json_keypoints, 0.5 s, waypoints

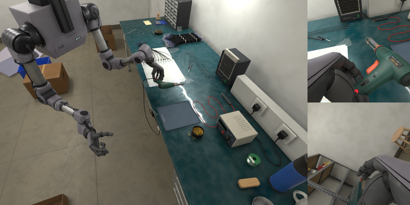R 555 -294 854, 90 38 22, 39 -92 -4, 75, tips 15 2 125, 25 91 125, 5 92 125, -11 40 66, -27 37 60. L 518 274 840, 19 -41 -89, -55 -80 25, 30, tips 16 -24 124, 22 -69 126, 5 -68 125, -13 -67 122, -31 -62 109. Base. Camera 968 -539 1603, -35 59 -73, 86 51 0
{"right": {"points": [447.4, -338.8, 828.3, 536.8, -250.0, 856.3, 574.2, -337.1, 852.4], "thumb": [14.5, 1.6, 124.6], "index": [24.6, 91.3, 125.4], "middle": [5.0, 91.5, 125.3], "ring": [-11.3, 40.2, 65.8], "little": [-27.0, 37.4, 59.5]}, "left": {"points": [495.9, 322.8, 947.5, 504.5, 254.0, 846.4, 532.0, 293.9, 833.9], "thumb": [15.7, -23.5, 124.2], "index": [22.4, -68.8, 125.6], "middle": [5.0, -68.4, 125.2], "ring": [-12.6, -67.3, 122.2], "little": [-31.3, -62.5, 109.2]}, "base": [0.0, 0.0, 0.000]}

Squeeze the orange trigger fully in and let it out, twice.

{"right": {"points": [548.2, -284.4, 851.5, 606.3, -170.3, 867.2, 668.9, -241.3, 866.0], "thumb": [14.6, 1.6, 124.6], "index": [24.4, 91.4, 125.4], "ring": [-11.5, 40.1, 65.9], "little": [-27.3, 37.6, 59.5]}, "left": {"points": [527.7, 314.2, 935.3, 547.6, 223.4, 857.4, 572.8, 245.3, 846.2], "thumb": [19.3, -60.3, 109.4], "index": [20.4, -47.3, 118.4], "middle": [5.0, -58.4, 122.0], "ring": [-11.6, -60.4, 120.4], "little": [-31.7, -62.4, 109.3]}, "base": [-0.1, 0.0, 0.000]}
